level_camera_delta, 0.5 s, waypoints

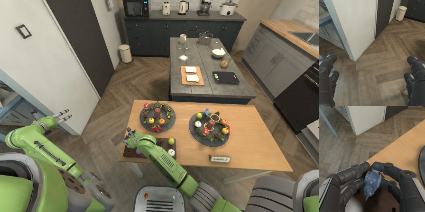R -191 716 322, -53 71 46, 66 0 76, 4, tips 18 -11 144, 18 9 143, -18 20 146, -18 -20 146. L -614 571 376, -37 57 73, 89 0 45, 126, tips 18 74 147, 18 -74 147, -18 -74 147, -18 74 147. Base. Head 3 50. Camera 1600, 0 77 64, 100 0 0

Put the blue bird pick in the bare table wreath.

R498500498501469500500t500500500i500500500m500489496r500512496 L500500500 B500500500
